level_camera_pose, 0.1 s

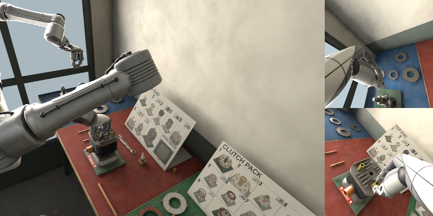R -203 709 746, 0 100 0, 52 0 86, 2, tips 16 37 134, 17 64 136, 7 47 80, -11 43 71. L -417 588 1164, 0 100 0, -40 0 -91, 0, tips 19 -44 122, 19 -57 123, 7 -47 74, -11 -45 65. Base. Camera 1757, 6 58 82, 99 -11 0
R449677436500600500552500586002t500500500i500500500m500500500r500500500 L396647541500600500460500409000t500500500i500500500m500500500r500500500 B500500500

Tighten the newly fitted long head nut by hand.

R449677437500600500582501557000t501511496i502487495m500500497r500500497 Lt501498500i500503499r500500501
